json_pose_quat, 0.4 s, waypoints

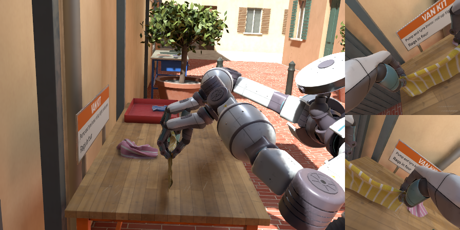R 739 -79 1018, 21 -1 -98, 98 0 21, 0, tips 22 50 152, 30 69 154, 6 70 153. L 741 156 1022, 22 0 -98, -98 0 -22, 0, tips 22 -51 151, 30 -71 154, 6 -70 153. Base. Camera 758 1289 1459, -1 -97 -26, -100 0 4
{"right": {"position": [0.739, -0.079, 1.018], "rotation": [0.078, 0.704, 0.702, 0.074], "gripper": 0.000, "thumb": [0.022, 0.050, 0.152], "index": [0.030, 0.069, 0.154], "middle": [0.006, 0.070, 0.153]}, "left": {"position": [0.741, 0.156, 1.022], "rotation": [0.080, -0.701, 0.704, -0.078], "gripper": 0.000, "thumb": [0.022, -0.051, 0.151], "index": [0.030, -0.071, 0.154], "middle": [0.006, -0.070, 0.153]}, "base": [0.000, 0.000, 0.000]}

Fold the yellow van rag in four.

{"right": {"position": [0.721, -0.079, 1.009], "rotation": [0.088, 0.703, 0.700, 0.086], "thumb": [0.024, 0.062, 0.148], "index": [0.029, 0.059, 0.150], "middle": [0.006, 0.067, 0.152]}, "left": {"position": [0.724, 0.156, 1.013], "rotation": [0.091, -0.700, 0.703, -0.088], "thumb": [0.023, -0.063, 0.147], "index": [0.030, -0.061, 0.151], "middle": [0.006, -0.067, 0.152]}}
